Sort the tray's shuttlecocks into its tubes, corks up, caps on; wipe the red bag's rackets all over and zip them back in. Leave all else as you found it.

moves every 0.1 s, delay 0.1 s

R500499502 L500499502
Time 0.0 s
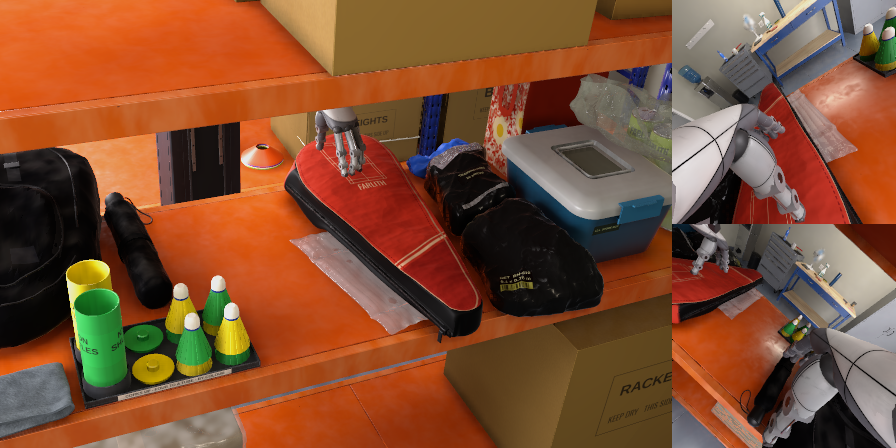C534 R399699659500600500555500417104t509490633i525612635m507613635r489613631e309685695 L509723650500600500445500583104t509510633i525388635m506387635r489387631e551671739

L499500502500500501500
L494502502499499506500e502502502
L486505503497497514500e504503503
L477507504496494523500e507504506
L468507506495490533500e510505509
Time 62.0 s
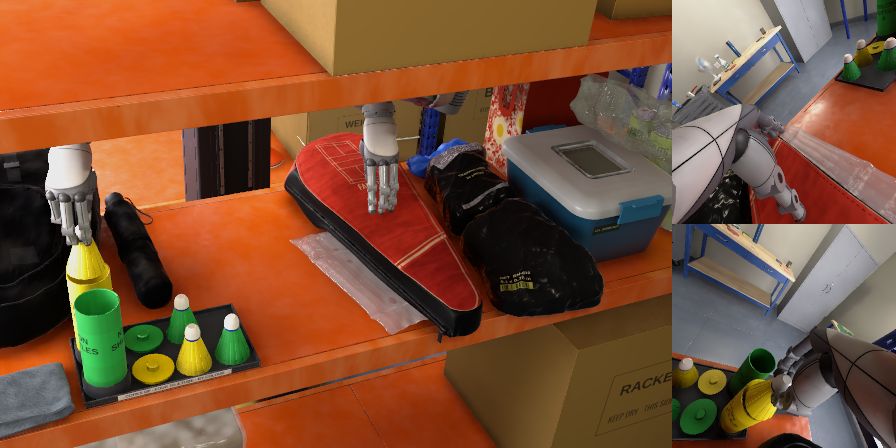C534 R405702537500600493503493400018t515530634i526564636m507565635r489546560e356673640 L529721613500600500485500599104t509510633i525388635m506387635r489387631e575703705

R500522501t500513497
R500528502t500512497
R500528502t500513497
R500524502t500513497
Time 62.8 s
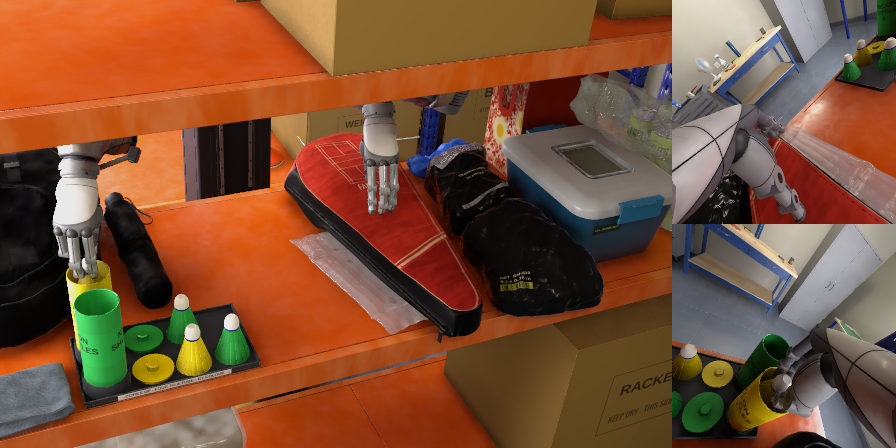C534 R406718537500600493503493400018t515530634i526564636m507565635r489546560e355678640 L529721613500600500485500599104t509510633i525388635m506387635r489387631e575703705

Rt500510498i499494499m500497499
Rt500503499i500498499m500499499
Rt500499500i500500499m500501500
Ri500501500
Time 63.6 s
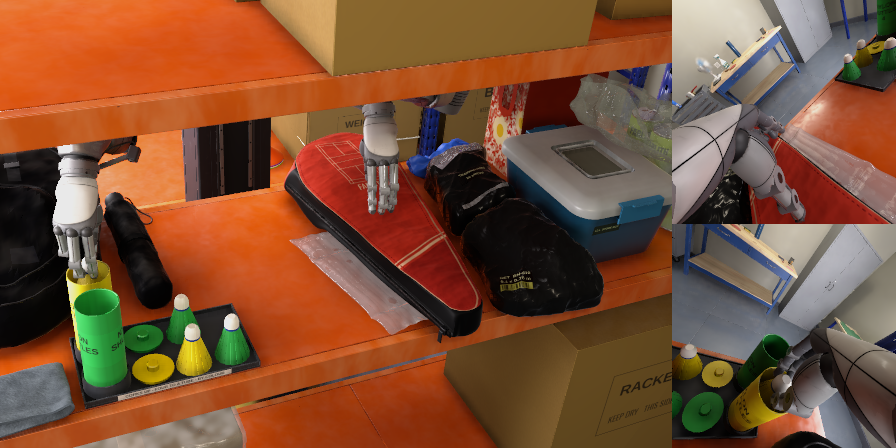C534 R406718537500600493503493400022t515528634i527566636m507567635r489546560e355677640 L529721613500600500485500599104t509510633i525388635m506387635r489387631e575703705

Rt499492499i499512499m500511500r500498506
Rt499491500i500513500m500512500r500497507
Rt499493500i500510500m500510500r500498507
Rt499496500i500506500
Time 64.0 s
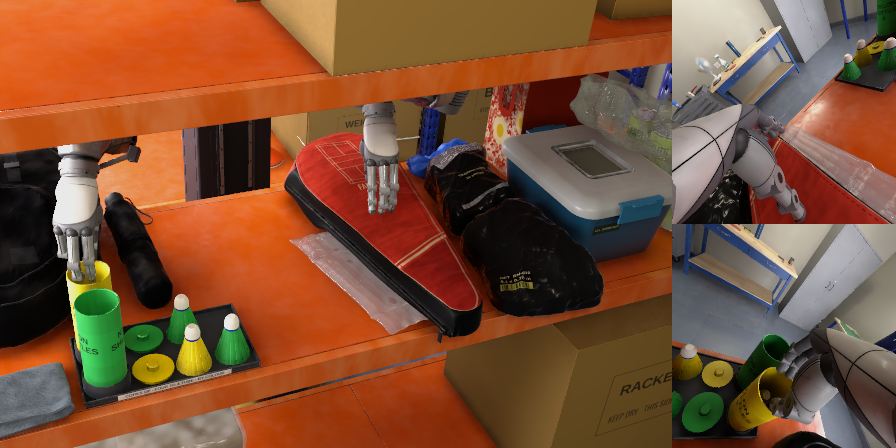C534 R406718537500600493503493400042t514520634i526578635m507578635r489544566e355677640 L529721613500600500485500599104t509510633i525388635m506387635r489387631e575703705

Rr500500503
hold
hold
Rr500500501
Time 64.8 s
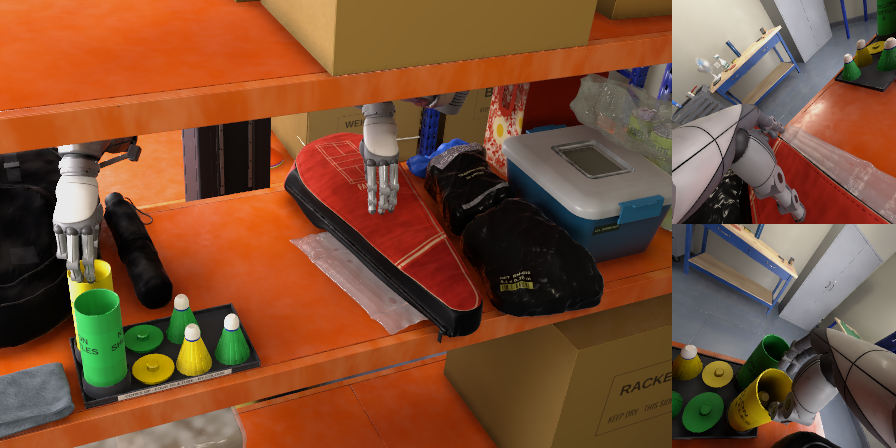C534 R406716537500600493503493400052t513516634i526584635m507584635r489543571e355677640 L529721613500600500485500599104t509510633i525388635m506387635r489387631e575703705

R534489504t500501500
R548497505t500502500
R555502505
R555508506
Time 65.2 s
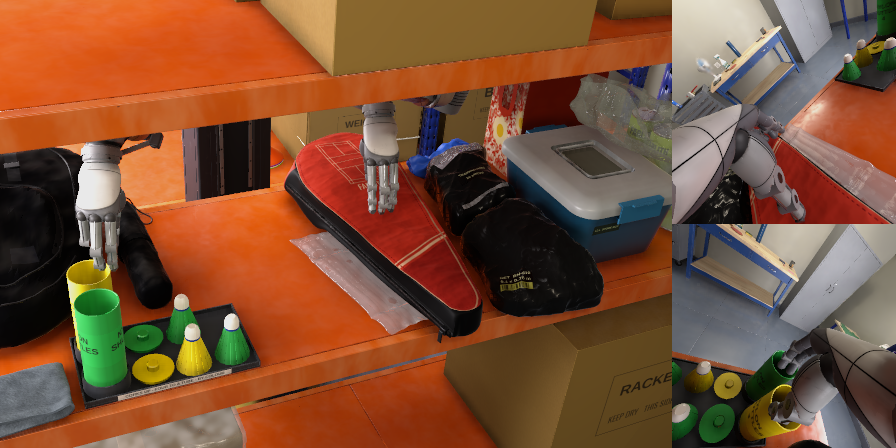C534 R419711537500600493503493400051t513517634i526584635m507584635r489543571e362677635 L529721613500600500485500599104t509510633i525388635m506387635r489387631e575703705

R552512506
R546519506
R540524505
R536529504
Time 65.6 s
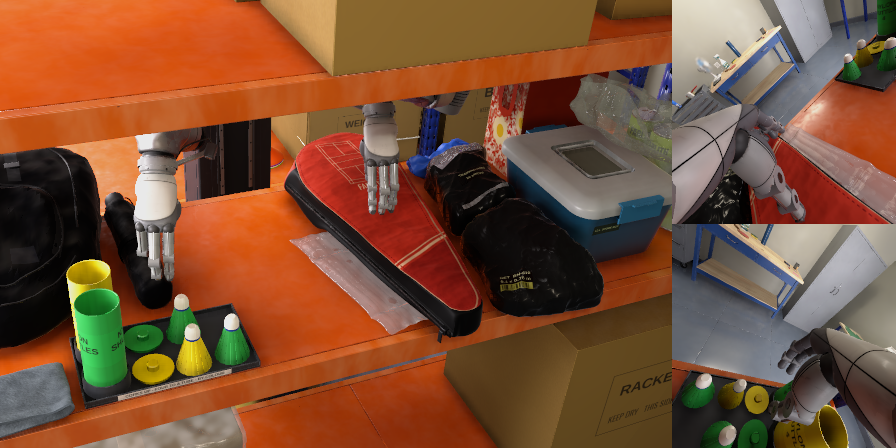C534 R441716538500600493503493400050t513518634i526584635m507584635r489543571e374683628 L529721613500600500485500599104t509510633i525388635m506387635r489387631e575703705

R535531504
R534531504e528516491
R533530504e528517493
R528525504e524515495
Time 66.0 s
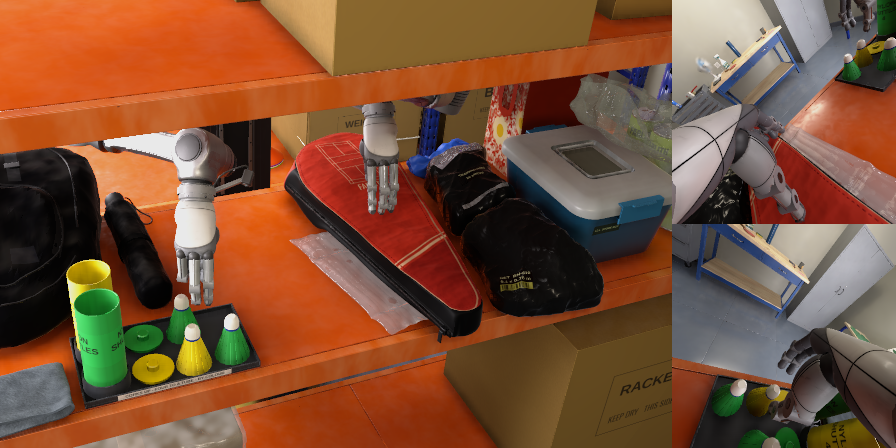C534 R456730538500600493503493400050t513518634i526584635m507584635r489543571e385690624 L529721613500600500485500599104t509510633i525388635m506387635r489387631e575703705

R521520504e519514497
R511510503
hold
hold
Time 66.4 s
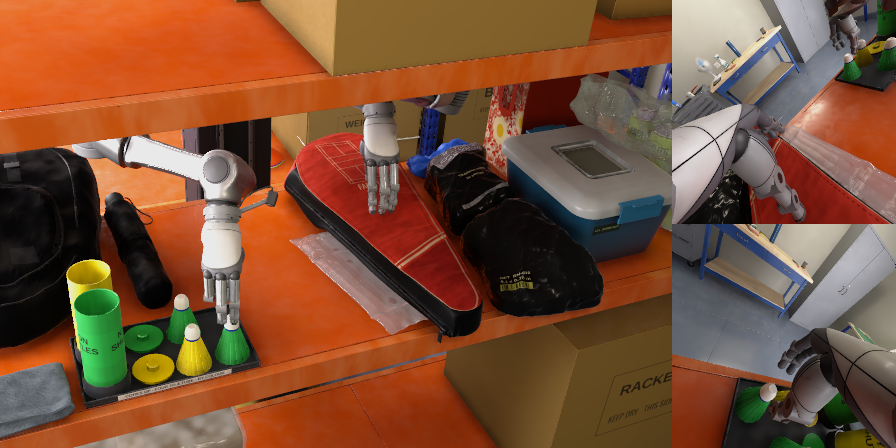C534 R465739539500600493503493400050t513518634i526584635m507584635r489543571e391695622 L529721613500600500485500599104t509510633i525388635m506387635r489387631e575703705

R500498502
R501500502t500501500i500498500m500498500
R500509501t501504500i500495500m500495500
R499519500i500495500
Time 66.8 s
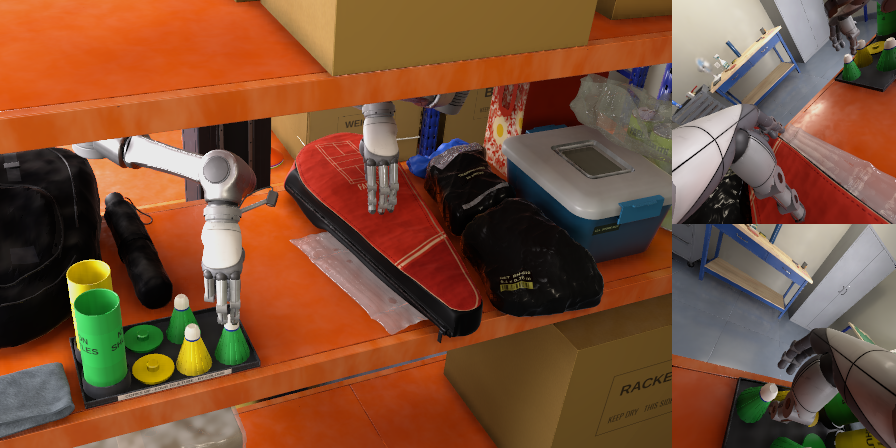C534 R465739539500600493503493400050t513518634i526584635m507584635r489543571e391695622 L529721613500600500485500599104t509510633i525388635m506387635r489387631e575703705

R499523500t501504500i500495500m500495500
R499519501t501503500i500495500m500495500
R500511502t500503500i500495500m500495500
Rt501503500i500495500m500495500
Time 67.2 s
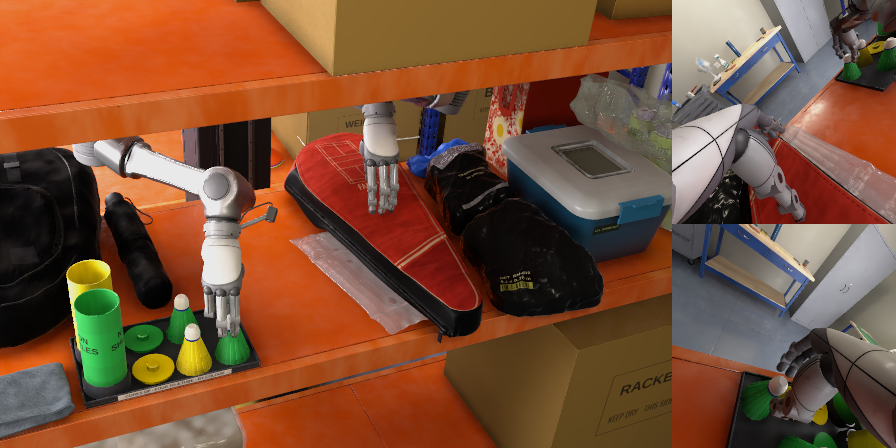C534 R464748538500600493503493400039t514522634i526577635m507577635r489543571e392700622 L529721613500600500485500599104t509510633i525388635m506387635r489387631e575703705

Rt501503500i500495500m500495500
Rt501504500i500495500m500495500
R500499501i500495500m500495500
Rt501503500i500495500m500495500
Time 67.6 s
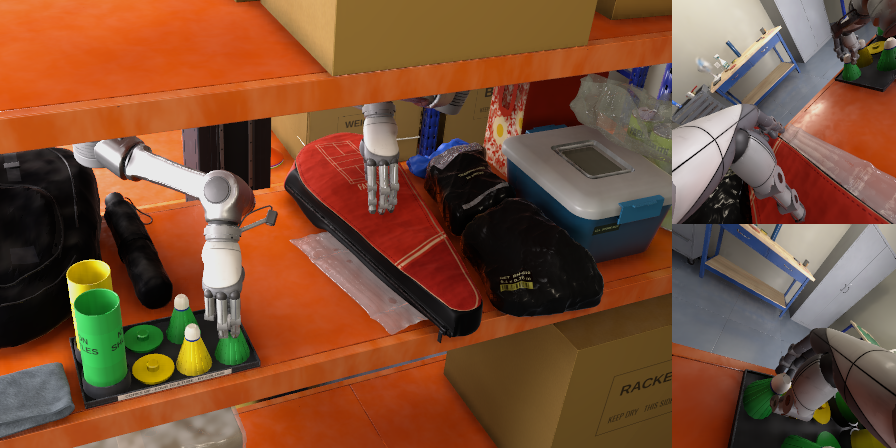C534 R465748539500600493503493400029t515526634i526571635m507571635r489543571e392701623 L529721613500600500485500599104t509510633i525388635m506387635r489387631e575703705

Rt501503500i500495500m500495500
Rt501504501i500495500m500495500
Rt500499500i500499500m500495500
R500496502m500495500
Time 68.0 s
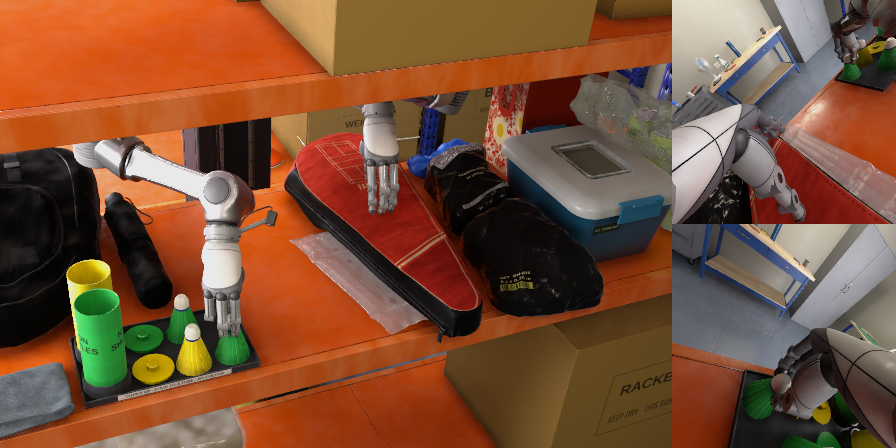C534 R465749538500600493503493400021t515528634i526566636m507564635r489543571e392701623 L529721613500600500485500599104t509510633i525388635m506387635r489387631e575703705

R500485502t501505499i499497499m500499499
R500471501t501511499i499494499m500499499r500500499
R500458501t501511499i499495499r500500497
R498451501t501510498i499494498m500497498e503476498
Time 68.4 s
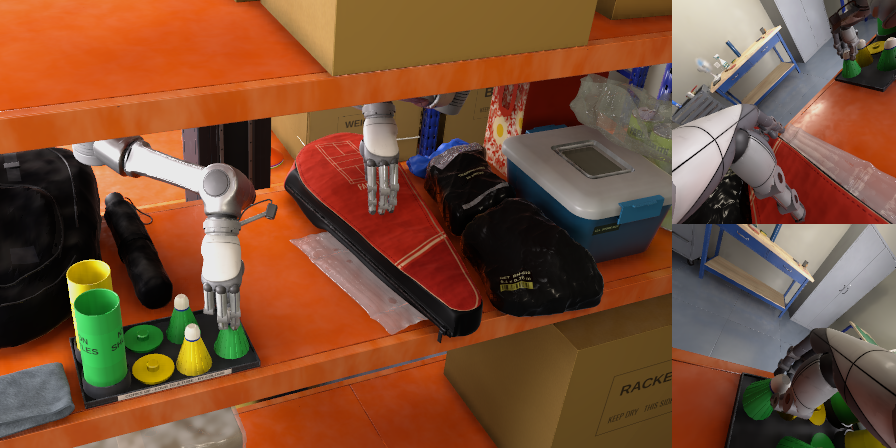C534 R465743538500600493503493400020t515528634i526565636m507563635r489543571e391698622 L529721613500600500485500599104t509510633i525388635m506387635r489387631e575703705

R493448498i499493497r500500497
R485451495t501510498i499493498r500500497
R473456489t501510498r500500497
R464462485
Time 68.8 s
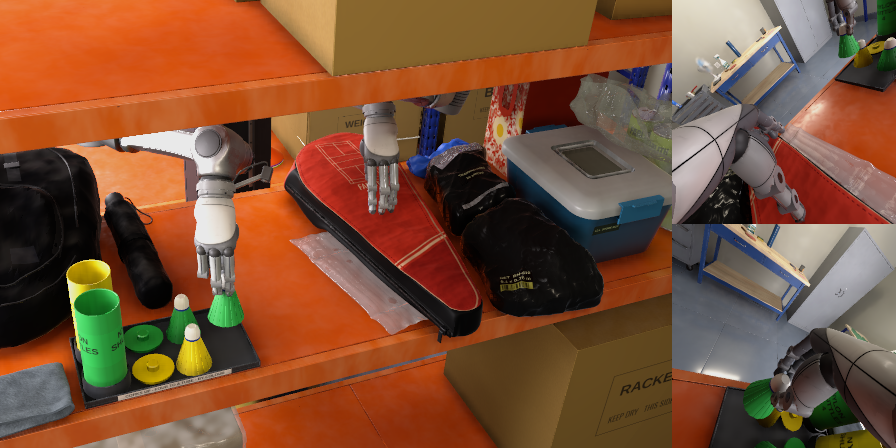C534 R461723537500600493503493400019t515529635i526565636m507563635r489543567e390688622 L529721613500600500485500599104t509510633i525388635m506387635r489387631e575703705

R459465482t501509498m500497499r500501497
R458467482t501511497i498492497
R458469482t501512497m500496499r500501497e493484503
R458474482t501513496i498491497r500501497e494484503
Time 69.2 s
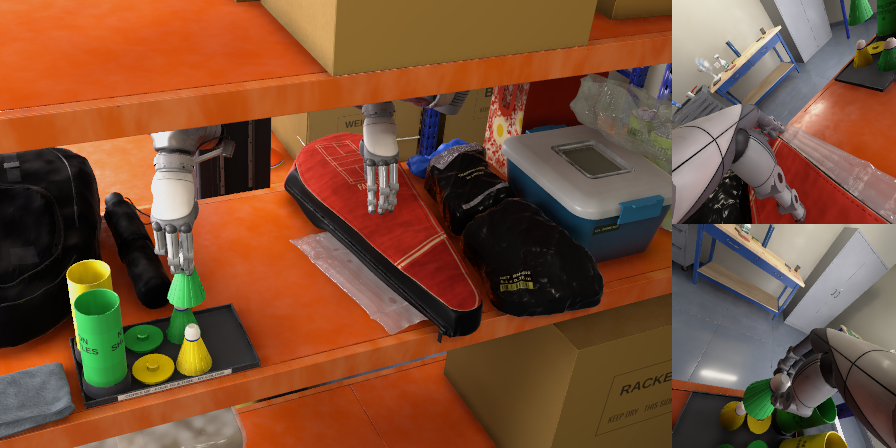C534 R444708530500600493503493400018t515530635i526565636m507563635r489544564e385681624 L528721613500600500485500599104t509510633i525388635m506387635r489387631e575703705

R460481484t501513497e496491502
R463490485t501513497r500501498
R465497485t501513497r500502499
R466500486
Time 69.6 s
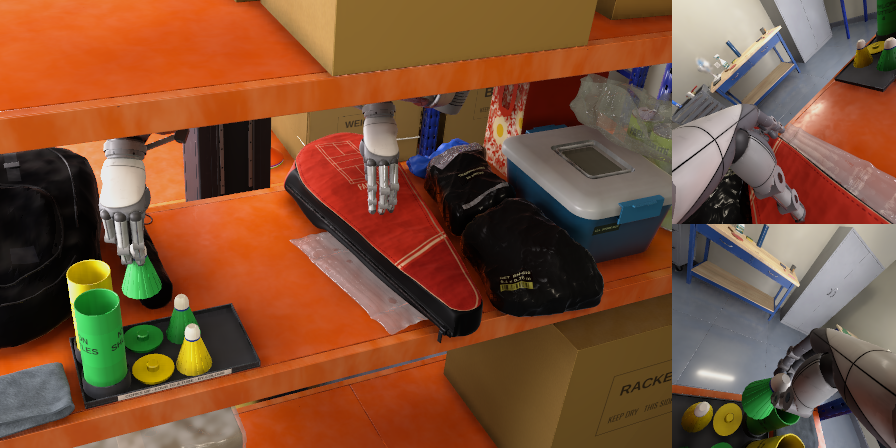C534 R427700523501600493503493400018t515530634i526565636m507562635r489545561e381676626 L529721613500600500485500599104t509510633i525388635m506387635r489387631e575703705

R470501488
R476501491
R488500496
hold
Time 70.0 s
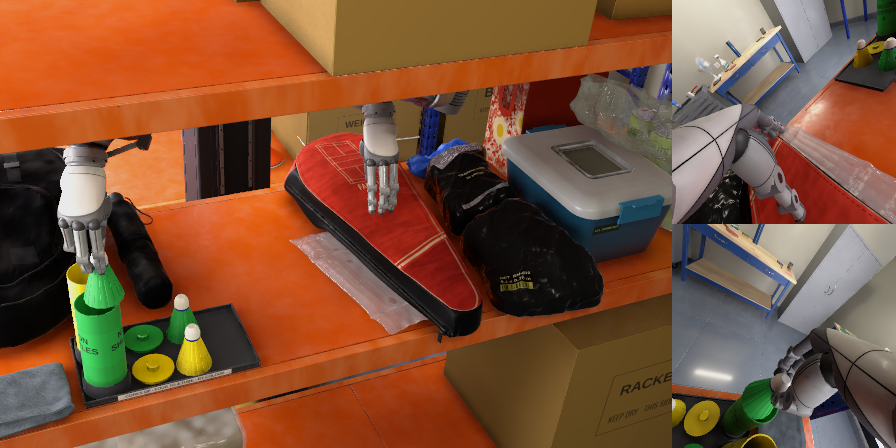C534 R414701517501600493503493400018t515530634i526565636m507563635r489547560e380676626 L529721613500600500485500599104t509510633i525388635m506387635r489387631e575703705

R501498502t501509498i499493498m499498499
Rt501509498
Rt501509498
R498502502t501509498m500498499
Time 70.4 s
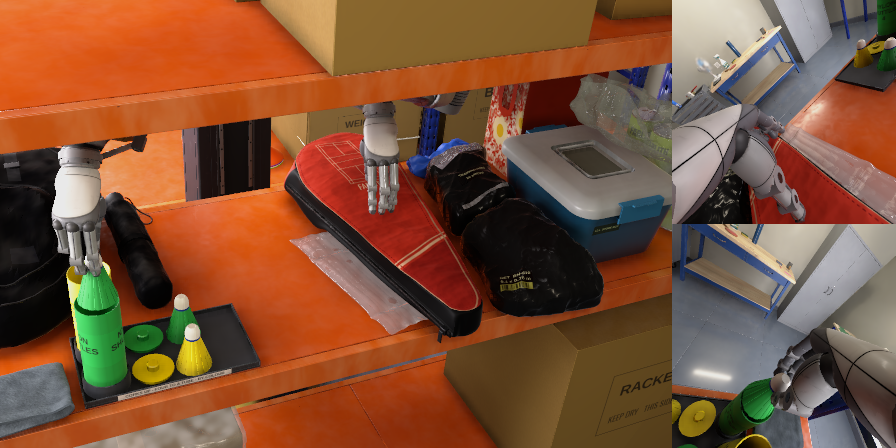C534 R413701517500600493503493400018t515530634i527565636m506562635r489547560e380676626 L529721613500600500485500599104t509510633i525388635m506387635r489387631e575703705

R497505501
R497509501
R499513501
R500522502
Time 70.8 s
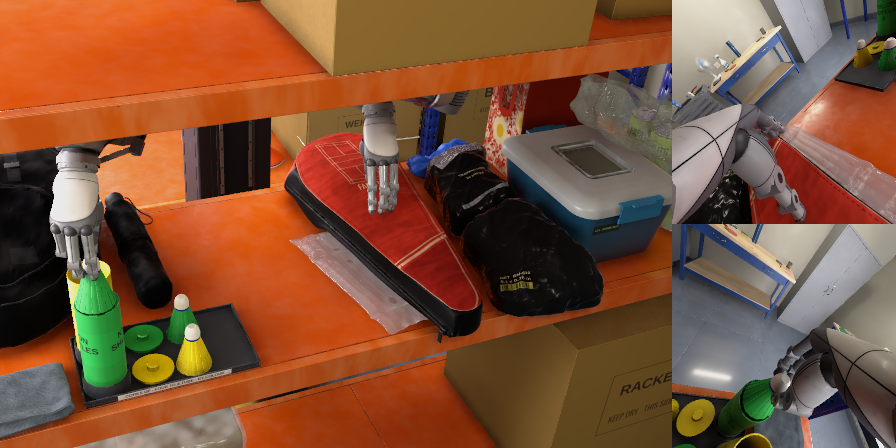C534 R412704516500600493503493400018t515530634i527565636m506562635r489547560e379677626 L529721613500600500485500599104t509510633i525388635m506387635r489387631e575703705

R501528502
R500527502
R500521502e500507500
R500511503e502502498
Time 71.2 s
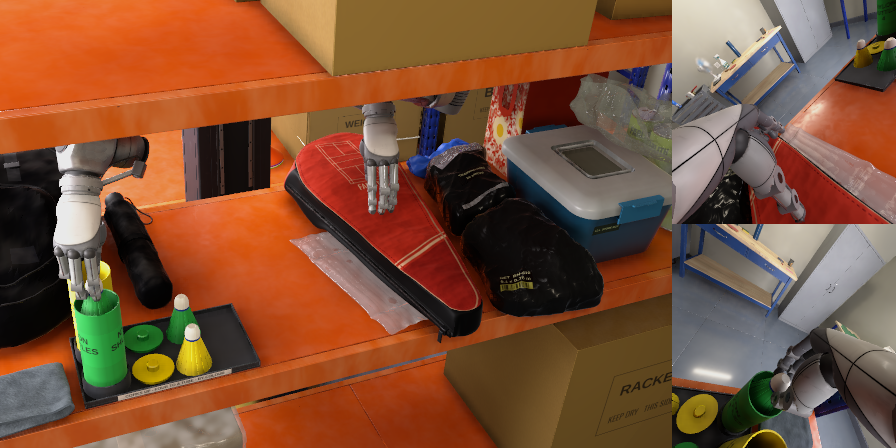C534 R412715516500600493503493400018t515530634i527565636m506562635r489547560e377682627 L529721613500600500485500599104t509510633i525388635m506387635r489387631e575703705

Re504503498
hold
R500499502
hold
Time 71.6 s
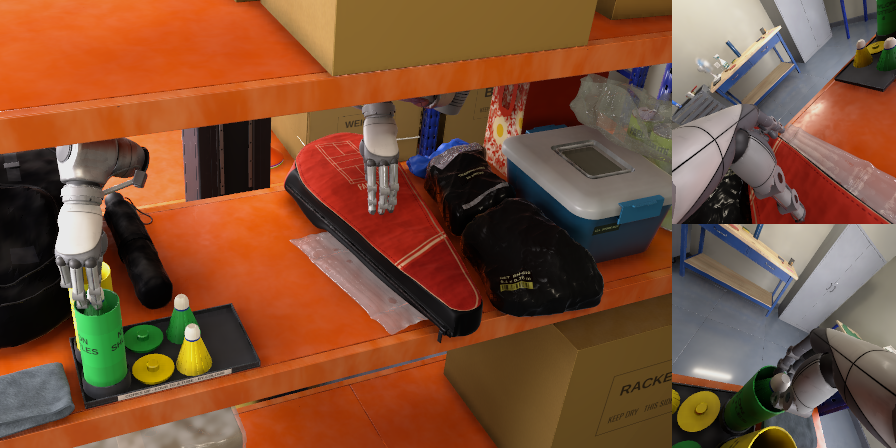C534 R412718517500600493503493400018t515530634i527565636m506562635r489547560e376683627 L529722613500600500485500599104t509510633i525388635m506387635r489387631e575704705

Rt501509498i498492498m500499500
Rt500505499i499496499
Rt500499500i500500499m500499500
Ri500501500m500501500
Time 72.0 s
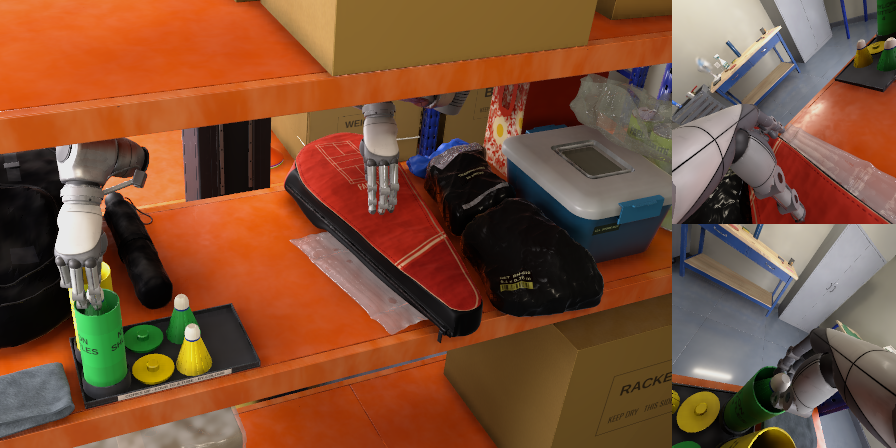C534 R412718516500600493503493400018t515530634i526566636m506562635r489547560e376683627 L529721613500600500485500599104t509510633i525388635m506387635r489387631e575703705

hold
Rt500499500i500501500m500502500
Ri500501500m500502500
Rt499495500i500505500m500505500
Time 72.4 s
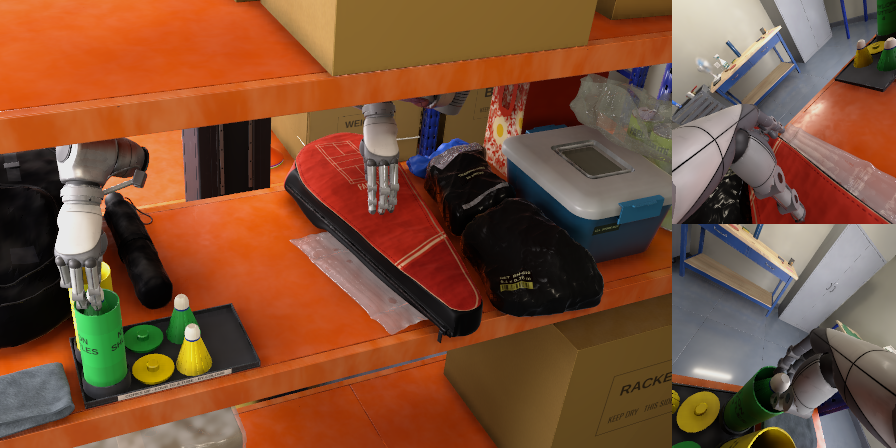C534 R412718516500600493503493400021t515528634i527567636m506564635r489547560e376683627 L529721613500600500485500599104t509510633i525388635m506387635r489387631e575703705

Rt499494500i499510500m500512500r500498505
Rt499492499i499512499m500514500
Rt499491499i499511499m500514500r500499506
Ri500507500m500509500r500499506
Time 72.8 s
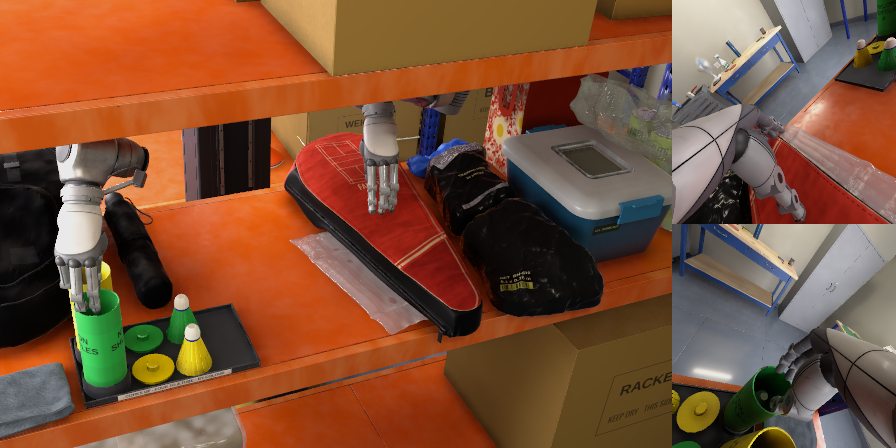C534 R412718516500600493503493400038t514522634i526576636m507575635r489545564e376683627 L529721613500600500485500599104t509510633i525388635m506387635r489387631e575703705

Rt500497500i500504500r500499505
Rr500499504
hold
hold
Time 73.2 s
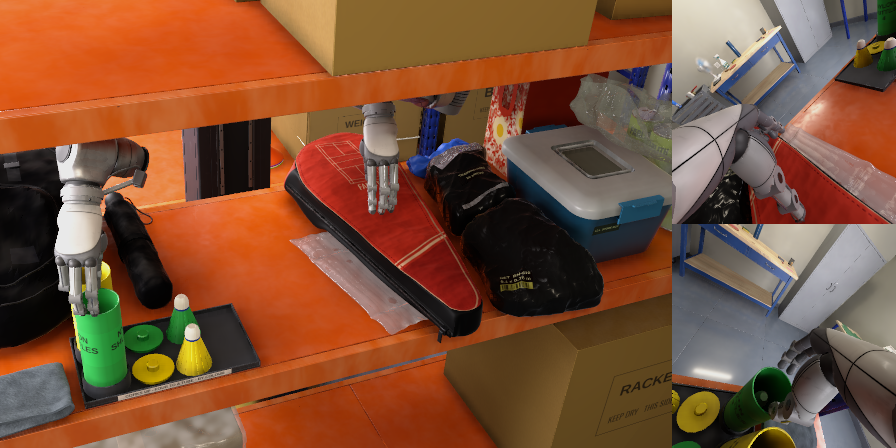C534 R412718516500600493503493400051t513516634i526584635m507584635r489544570e376683627 L529721613500600500485500599104t509510633i525388635m506387635r489387631e575703705

hold
R501493502
R501482503
R505478508t500501500
R511483517
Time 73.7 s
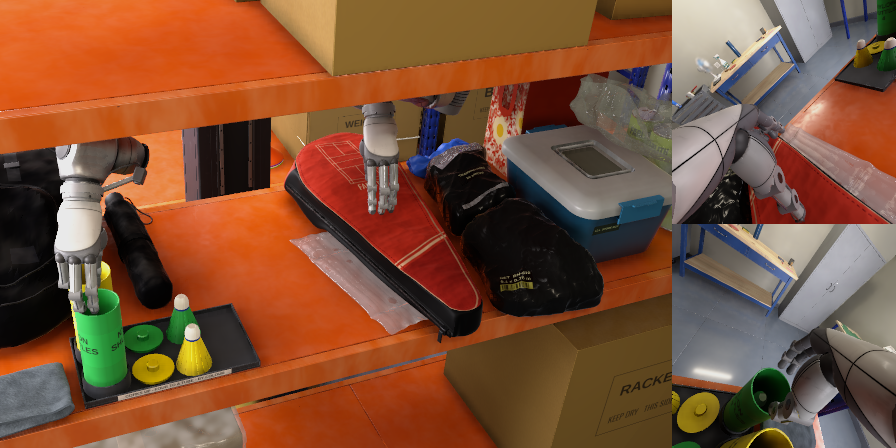C534 R412715516500600493503493400051t513516634i526584635m507584635r489544571e376682627 L529721613500600500485500599104t509510633i525388635m506387635r489387631e575703705

R518491527
R525497536t500501500
R529502540
R531507542e490498505
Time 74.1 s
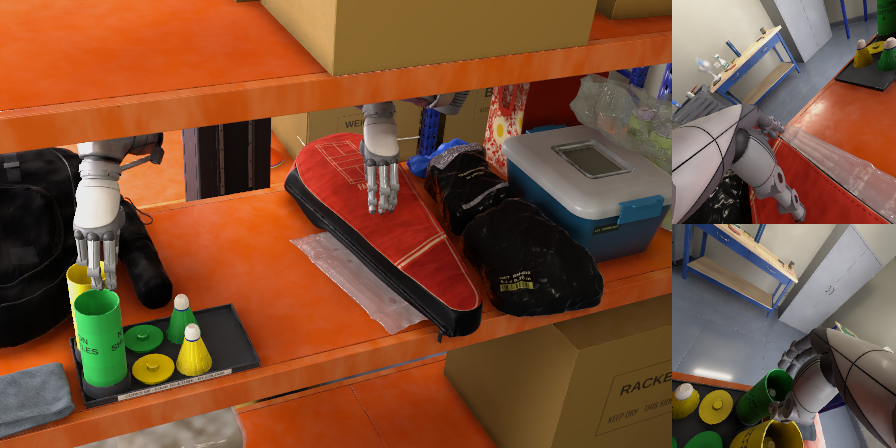C534 R420711526500600492503492400050t513517634i526584635m507584635r489544571e371680630 L529721613500600500485500599104t509510633i525388635m506387635r489387631e575703705

R528513539e493502503
R524519533e495507502
R519527527
R515532522
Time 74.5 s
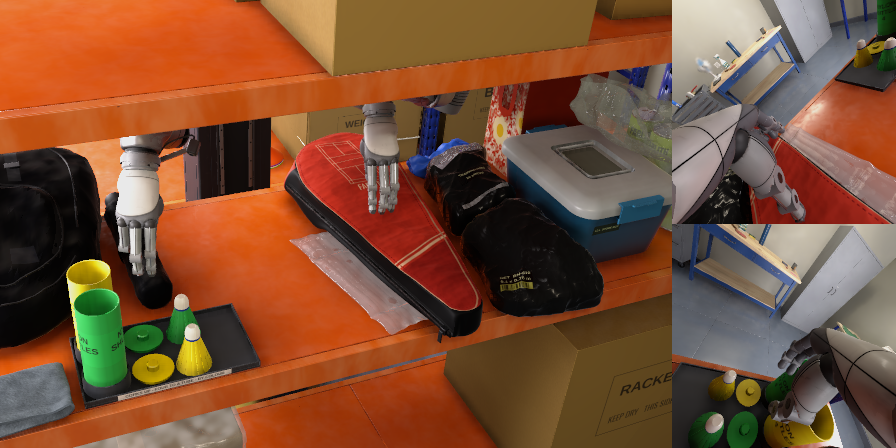C534 R432716541500600492503492400050t513518634i526584635m507584635r489544571e366681632 L529721613500600500485500599104t509510633i525388635m506387635r489387631e575703705

R513534518
R513536517
R511532516
R508525513
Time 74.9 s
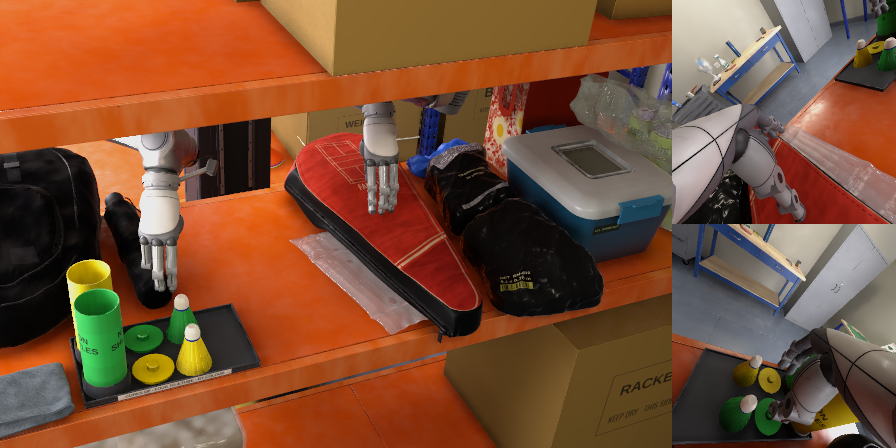C534 R438731548500600493503493400050t513518634i526584635m507584635r489544571e365687632 L529721613500600500485500599104t509510633i525388635m506387635r489387631e575703705

R505515509
hold
hold
hold
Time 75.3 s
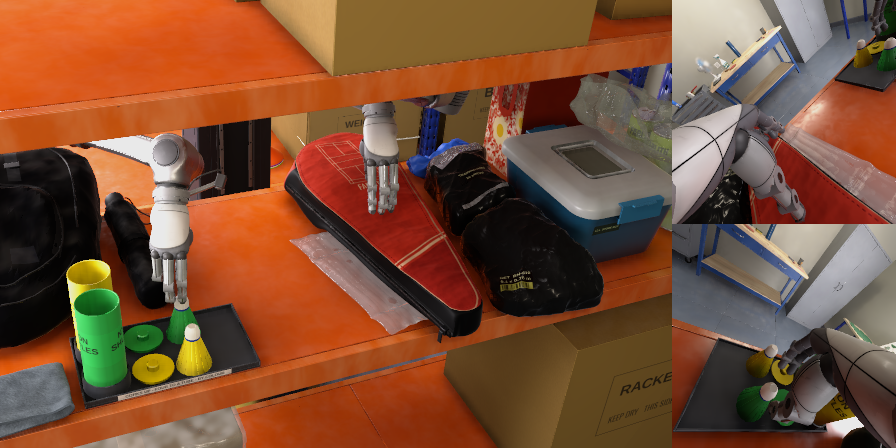C534 R440739552500600493503493400050t513518634i526584635m507584635r489544571e365690632 L529721613500600500485500599104t509510633i525388635m506387635r489387631e575703705

hold
hold
R500498500
hold
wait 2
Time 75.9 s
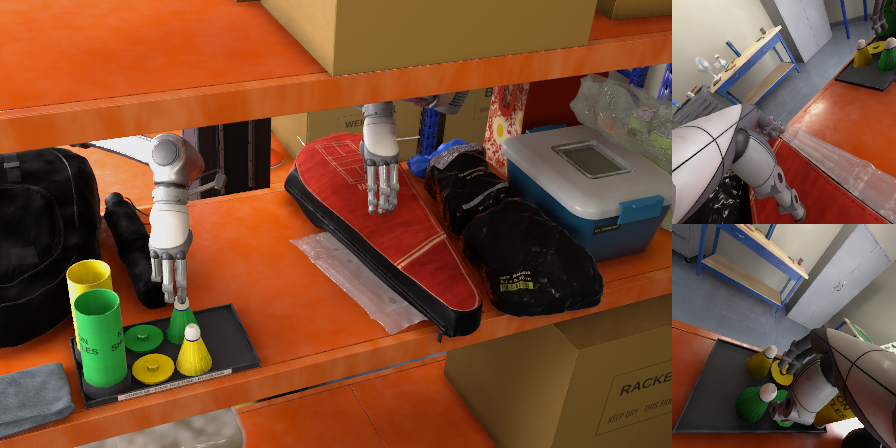C534 R440738551500600493503493400050t513518634i526584635m507584635r489544571e365690632 L529721613500600500485500599104t509510633i525388635m506387635r489387631e575703705

R500509501t500503500i500497500m500497500
R500520501t501504500i500495500m500495500
R500524501t501504500i500495500m500495500
R500521501t501504500i500495500m500495500
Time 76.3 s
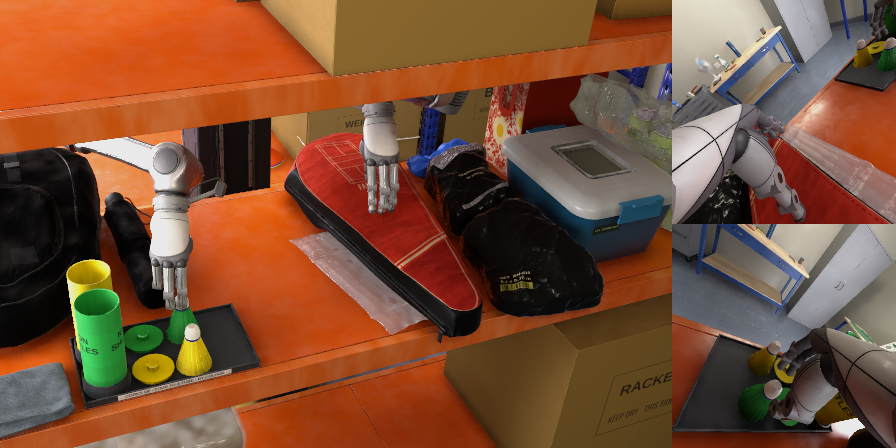C534 R440744551500600493503493400044t514520634i526580635m507580635r489544571e365692632 L529721613500600500485500599104t509510633i525388635m506387635r489387631e575703705

R500511501i500495500m500495500
R500503501t500503500i500495500m500495500
Rt500503500i500495500m500495500e503497498
Rt500503500i500495500m500495500
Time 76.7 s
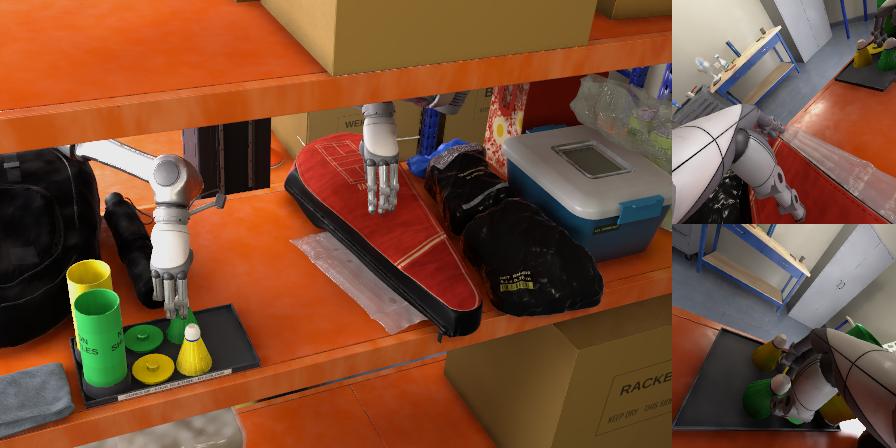C534 R440749551500600493503493400034t514524634i526574635m506574635r489544571e366695632 L529721613500600500485500599104t509510633i525388635m506387635r489387631e575703705

Rt501503500i500495500m500495500
Rt501503500i500495500m500495500
Rt501504500i500495500m500495500
Ri500495500m500495500
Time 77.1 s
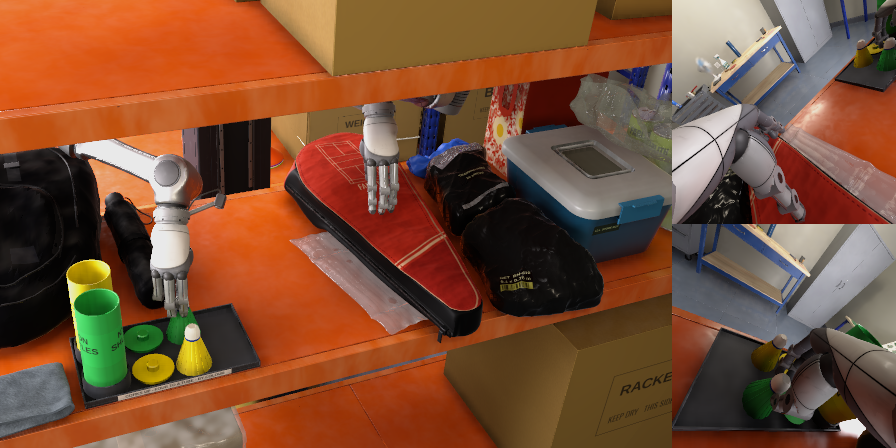C534 R440748551500600493503493400024t515528634i526568635m506568635r489544571e366694632 L529721613500600500485500599104t509510633i525388635m506387635r489387631e575703705

Rt500501500i500497500m500495500
R500496502t500499500i500500499m500495500
R500486502m500495500
R500474502m500495500
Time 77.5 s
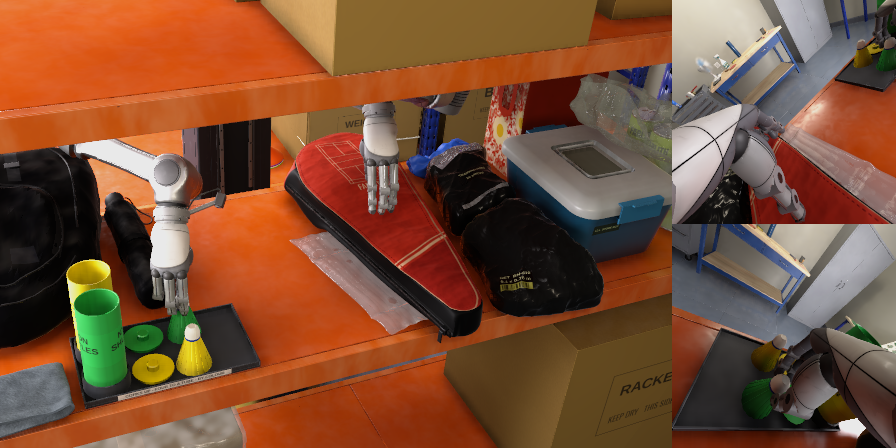C534 R440748551500600493503493400021t515527634i526566635m506562636r489544571e366694632 L529721613500600500485500599104t509510633i525388635m506387635r489387631e575703705

R501463502t501506499i499497500m500499499
R500456501t501507499i499496500m500500498r500500497
R498452498
R495453494t500506499m500498499r500500497
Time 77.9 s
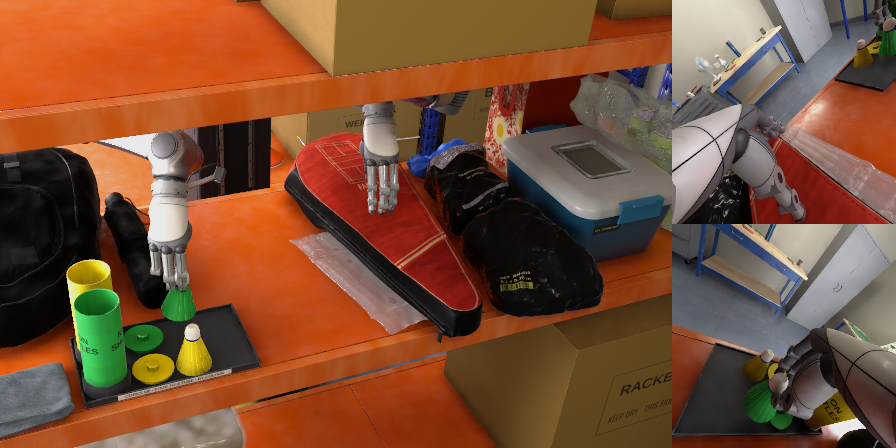C534 R440732551500600493503493400018t515529634i526566636m507560635r489544570e365688632 L529721613500600500485500599104t509510633i525388635m506387635r489387631e575703705

R489455487t500507499i499495499r500500497
R484457481t500507498i499495498r500500497
R481459476t500508498i499493498m500496499r500500497e508485497
R480461473t500509498r500501497
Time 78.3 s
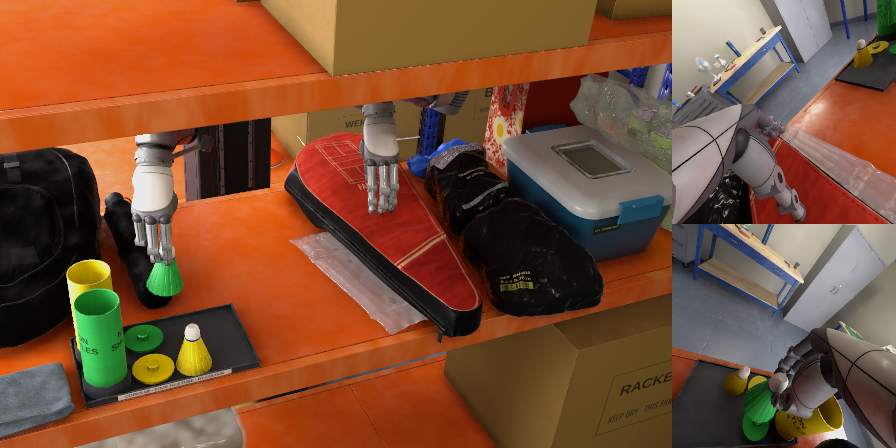C534 R435714544500600493503493400017t515529634i525566636m507560635r489544566e366681632 L529721613500600500485500599104t509510633i525388635m506387635r489387631e575703705

R479467471t500511498i499493498r500501497
R478474471t501512498i499492498m500496498r500501497
R478482472t500512497
R479491473t500512497r500501498
